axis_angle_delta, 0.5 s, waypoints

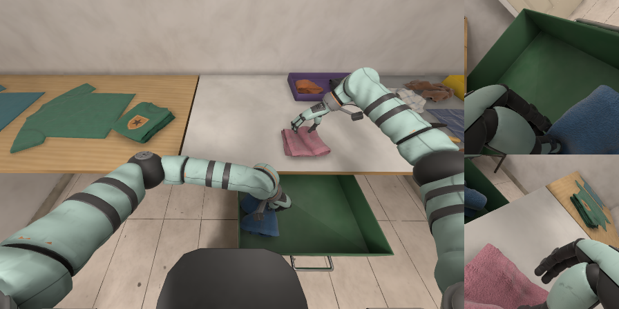R 573 -271 903, 0 0 -100, 2 100 0, 39, tips 13 13 104, 18 65 105, 3 65 105. L 318 -149 779, 0 13 -99, 2 99 13, 3, tips 14 -27 105, 18 -43 106, 3 -42 105. Base. Head 0 45. Camera 156 -2 1327, 58 0 -81, 0 -100 0

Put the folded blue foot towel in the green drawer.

right position: 0.0 0.0 0.0; rotation: 0.40 -0.82 -0.40 0.1; gripper: 3.9; thumb: 0.0 0.0 0.0; index: 0.0 0.0 0.0; middle: 0.0 0.0 -0.1
left position: 0.0 -6.4 -3.4; rotation: 1.00 0.00 0.00 9.6; gripper: 0.0; thumb: 0.6 -4.4 -2.7; index: -0.3 2.8 -1.8; middle: 0.1 1.2 -0.8
base: 0.0 0.0 0.0
head: -0.1 0.0
